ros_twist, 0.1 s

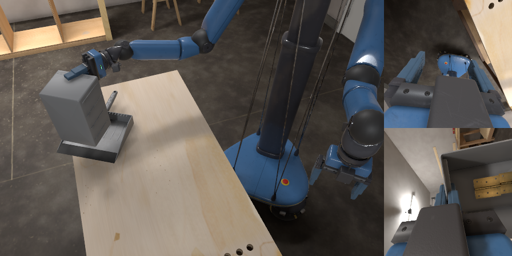R 654 -651 307, 94 -34 -2, -2 0 -100, 7. L 684 215 256, 0 0 -100, 0 -100 0, 94. Camera 1232 62 950, -62 -28 -73, -41 91 0

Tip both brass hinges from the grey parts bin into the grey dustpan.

right_twist: {linear: {x: -0.058, y: -0.012, z: -0.033}, angular: {x: 0.08, y: -0.36, z: -0.01}}
right_gripper: {position: 0.001}
left_twist: {linear: {x: 0.000, y: 0.000, z: 0.000}, angular: {x: 0.00, y: 0.00, z: 0.00}}
left_gripper: {position: 0.094}
